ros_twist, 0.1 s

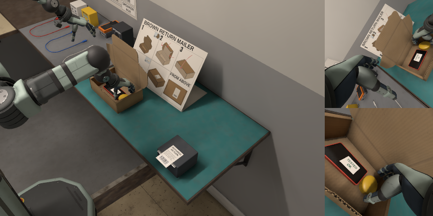R 553 -70 914, -1 0 -100, 100 0 -1, 68, tips 13 -2 105, 18 79 105, 4 79 106, -11 77 102. L 519 165 1126, 2 -2 -100, -95 30 -2, 81, tips 13 10 103, 18 -89 104, 3 -89 105, -11 -90 102. Base. Camera 20 -966 1868, 46 53 -72, 76 -65 1

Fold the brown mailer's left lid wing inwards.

right_twist: {linear: {x: -0.023, y: -0.002, z: 0.227}, angular: {x: 0.01, y: -0.12, z: 0.01}}
right_gripper: {position: 0.080}
right_thumb: {thumb_x: -0.001, thumb_y: -0.021, thumb_z: 0.001}
right_index: {index_x: 0.000, index_y: 0.000, index_z: 0.000}
right_middle: {middle_x: 0.000, middle_y: 0.024, middle_z: 0.001}
right_ring: {ring_x: 0.000, ring_y: 0.012, ring_z: 0.001}
left_twist: {linear: {x: 0.030, y: -0.034, z: -0.016}, angular: {x: -0.02, y: 0.09, z: 0.38}}
left_gripper: {position: 0.081}
left_thumb: {thumb_x: 0.000, thumb_y: 0.000, thumb_z: 0.000}
left_index: {index_x: 0.000, index_y: 0.000, index_z: 0.000}
left_middle: {middle_x: 0.000, middle_y: 0.000, middle_z: 0.000}
left_ring: {ring_x: 0.000, ring_y: 0.000, ring_z: 0.000}
cmd_vel: {linear: {x: 0.000, y: 0.000}, angular: {z: 0.00}}
